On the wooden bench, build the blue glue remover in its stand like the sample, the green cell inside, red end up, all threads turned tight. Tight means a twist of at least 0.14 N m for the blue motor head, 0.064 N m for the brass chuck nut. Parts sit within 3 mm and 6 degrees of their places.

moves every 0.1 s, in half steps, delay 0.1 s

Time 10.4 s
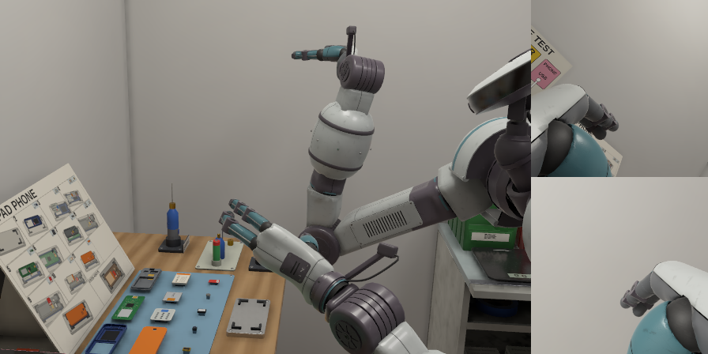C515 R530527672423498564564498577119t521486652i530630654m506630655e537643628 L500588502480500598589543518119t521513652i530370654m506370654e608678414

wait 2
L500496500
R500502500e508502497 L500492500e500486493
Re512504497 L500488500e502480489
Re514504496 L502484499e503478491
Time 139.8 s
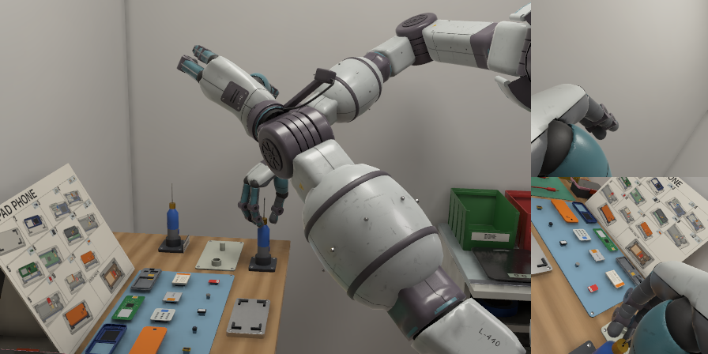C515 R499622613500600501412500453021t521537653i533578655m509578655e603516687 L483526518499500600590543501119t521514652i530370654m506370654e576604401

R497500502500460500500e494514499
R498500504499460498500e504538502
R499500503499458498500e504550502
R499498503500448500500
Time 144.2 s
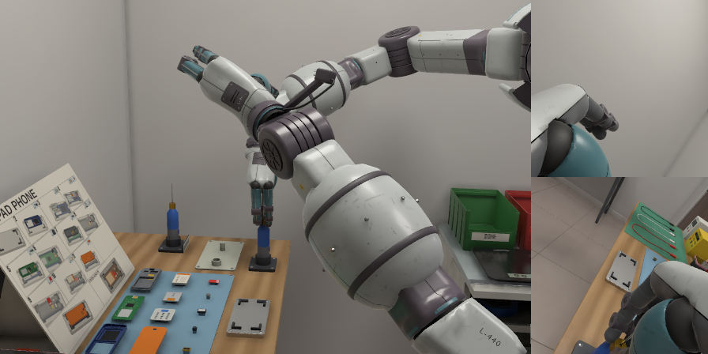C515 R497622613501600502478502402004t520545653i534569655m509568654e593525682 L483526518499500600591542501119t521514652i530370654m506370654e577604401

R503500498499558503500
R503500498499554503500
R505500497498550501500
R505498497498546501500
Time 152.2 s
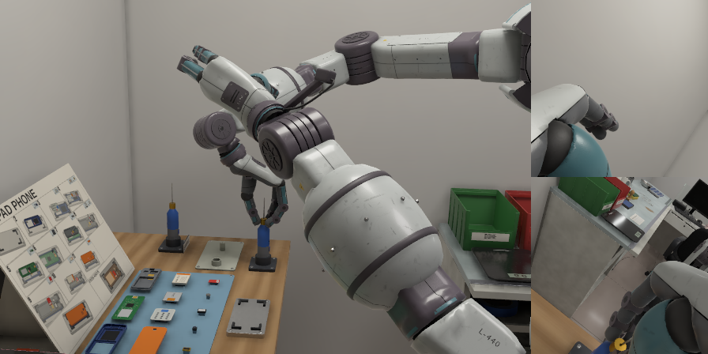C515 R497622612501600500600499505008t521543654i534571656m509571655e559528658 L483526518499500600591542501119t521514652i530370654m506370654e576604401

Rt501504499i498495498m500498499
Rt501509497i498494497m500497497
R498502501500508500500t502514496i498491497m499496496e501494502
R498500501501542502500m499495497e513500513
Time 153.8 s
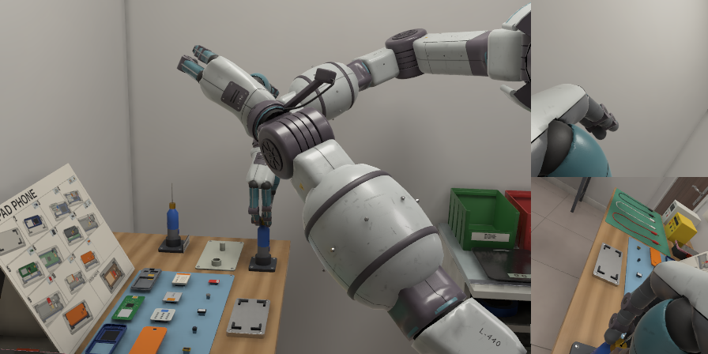C515 R498622613501600501464502407004t519545653i534568655m509571655e598526684 L483526518499500600590543501119t521514652i530370654m506370654e577603401

R502500499499556503500t504511497m499492496e526474512
R502500499499550503500
R502500499499546503500
R500500500500546500500
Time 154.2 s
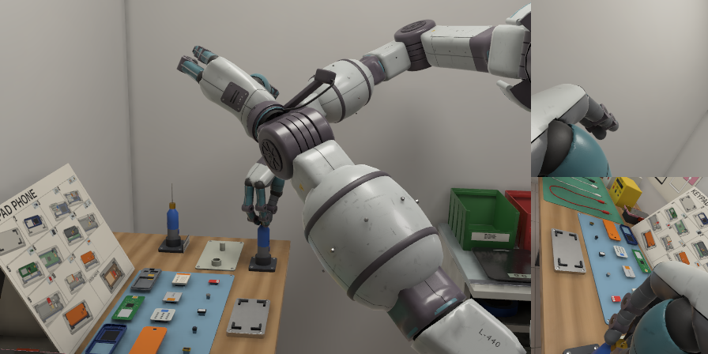C515 R498622613500600500429501429004t520545653i534567654m508571655e603521687 L483526518499500600591542501119t521514652i530370654m506370654e576604401

R502500499500546500500
R502500499500548500500
R502500499500552500500
R500500500501554502500i499497499m500492497
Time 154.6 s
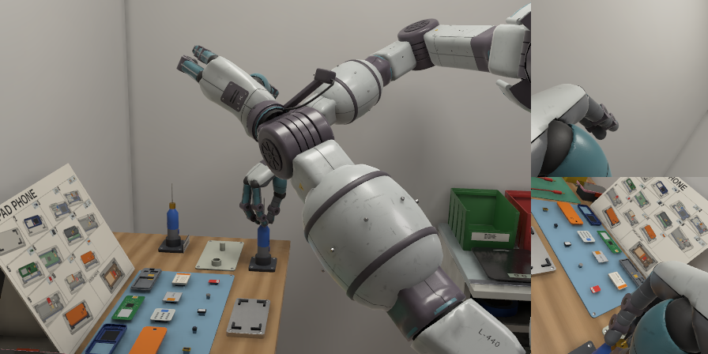C515 R498622613500600500409500458003t520545653i534566654m508572655e606522688 L483526518499500600591542501119t521514652i530370654m506370654e576604401

R500500500501556502500
R498500501500566500500t501510497i500499500
R498500501500578500500
R498500501503586501500m500489495e444524476
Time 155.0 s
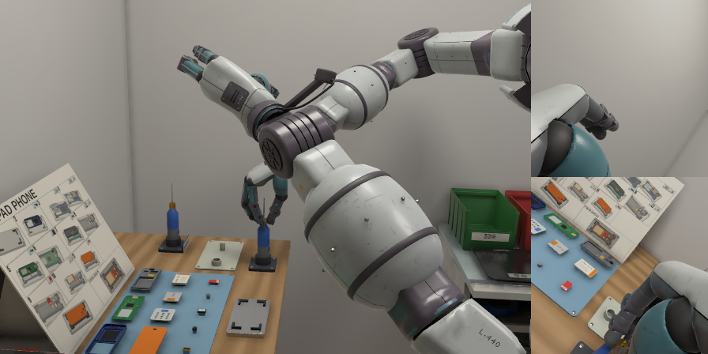C515 R498622612500600499400500500003t521546653i534566654m509573655e605528687 L483526518499500600591543501119t521514652i530370654m506370654e576604401

R497500499503596501500
R497500499502602499500m500490496e409526454
R499502498502602499500
R498502497503602498500e405530440
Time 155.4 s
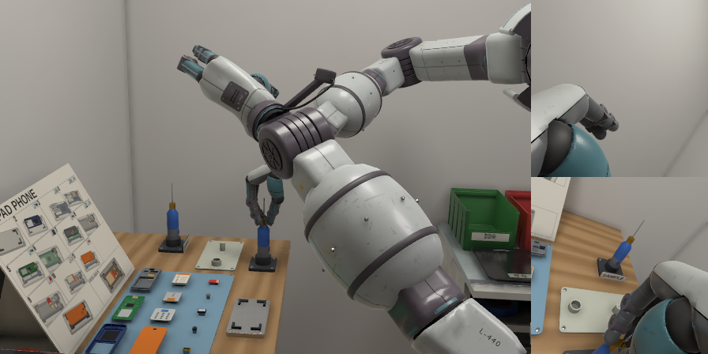C515 R498622612499600499424500565003t519545653i534567654m509571655e592534681 L483526518499500600591542501119t521514652i530370654m506370654e577603401

R498502497502604496500
R496502498502604496500t504512497i498495499e421538439
R498504497502602496500e430528443
R496500498502580496500t507511497i498494498e445504455
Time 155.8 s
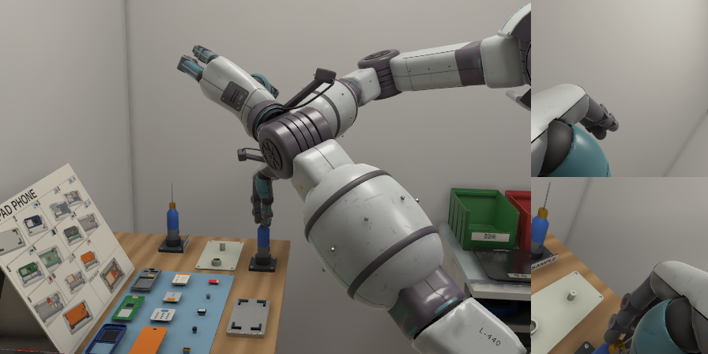C515 R498622612499600499491501600003t517545653i535568655m509568654e575541669 L483526518499500600591542501119t521514652i530370654m506370654e577603401

R498500497501540497500
hold
hold
R499502498
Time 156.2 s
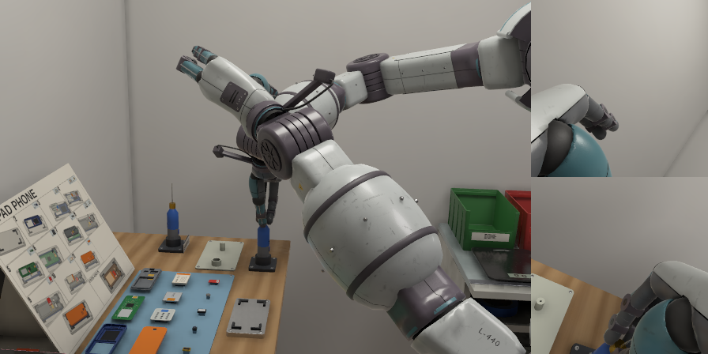C515 R497622612499600500527500596004t520544653i534567655m510570655e568542664 L483526518499500600591542501119t521514652i530370654m506370654e577603401

hold
hold
Rt500506498i499498499m499496498e496488500
R499502498500498500500t499500500i500500501m500499500
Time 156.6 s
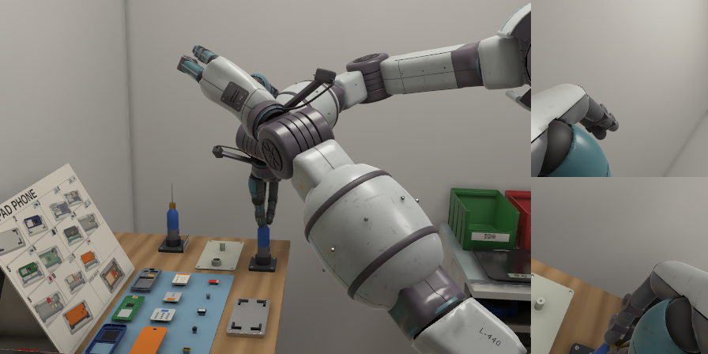C515 R497622612500600500527500596004t522545653i534567655m510570655e568542663 L483526518499500600591542501119t521514652i530370654m506370654e577603401

R501502497500496500500t500499500i500501500m500501500e493480500
Rt500499500e493478500
R500500500499498498500t500499500i500500499m500501500
R500500500499498498500t500498500i500501500
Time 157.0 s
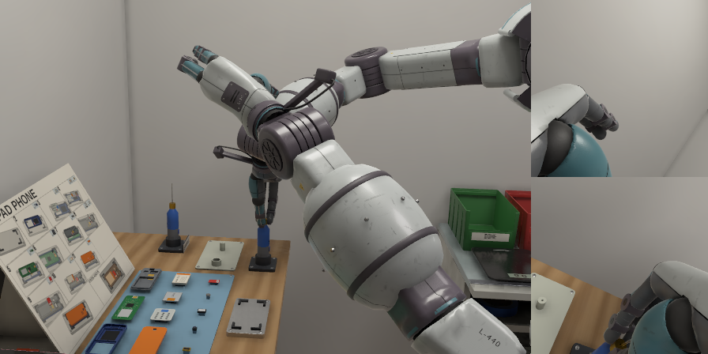C515 R497622612499600501525499597007t522543653i535569656m509572655e566538664 L483526518499500600591542501119t521514652i530370654m506370654e576604401

Rt500495500i499505499m500505499
R500500500500490500500t500493500i499512499m500508499
R500500500500456500500t500495500
R502500499498422501500t500499500i500506500m500503500e537468536
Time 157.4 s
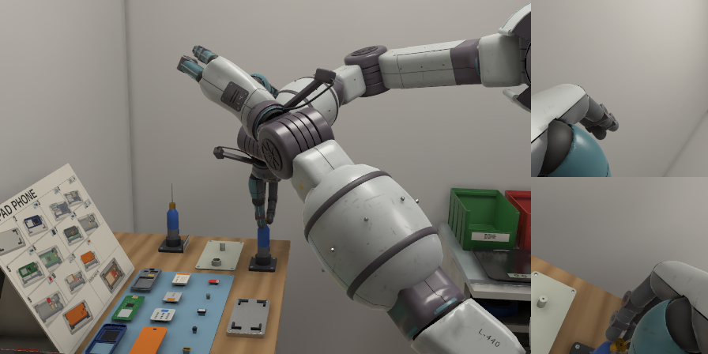C515 R497622612500600501522499598016t522539653i534574655m509576654e566537664 L483526518499500600591542501119t521514652i530370654m506370654e576604401

R504500500498406501500i500499500m500499500
R506498501498402501500
R506500501498402501500
R504498502498402501500
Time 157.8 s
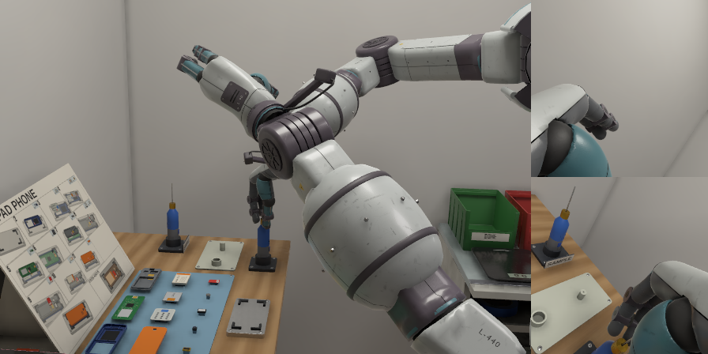C515 R498622612501600500459500591021t522538653i534579654m509579654e577531673 L483526518499500600591543501119t521514652i530370654m506370654e576604401

R504498502498400501500e593474552
R504500502497402502500
R502498503497406502500
R502500503497408502500e569476530
